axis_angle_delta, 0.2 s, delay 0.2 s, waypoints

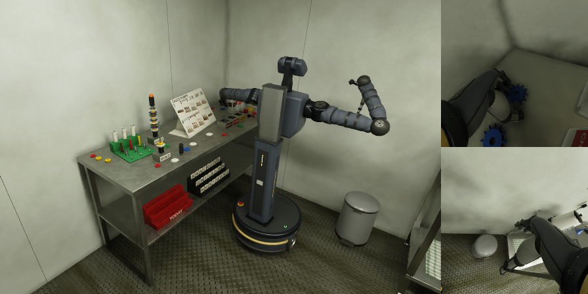R 330 -431 1084, 0 0 -100, 87 -50 0, 96, tips 15 -12 123, 21 106 124, 4 106 125, -13 107 122, -28 104 102. L 492 793 798, 28 -17 -94, -52 -85 -1, 21, tips 17 -22 106, 17 -72 107, 6 -44 70, -10 -41 62, -21 -40 56. Base. Camera -1478 -670 1613, 70 54 -46, 62 -78 2

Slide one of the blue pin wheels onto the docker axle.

right position: 0.0 0.0 0.0; thumb: 0.0 0.0 0.0
left position: 0.0 0.0 0.2; rotation: -0.59 0.64 0.50 0.5; gripper: 0.6; thumb: 0.0 -0.6 -0.1; index: 0.1 0.5 -0.1; middle: 0.0 0.0 0.0; ring: 0.0 -0.1 0.0; little: 0.0 0.0 0.0
base: 0.0 0.0 0.0
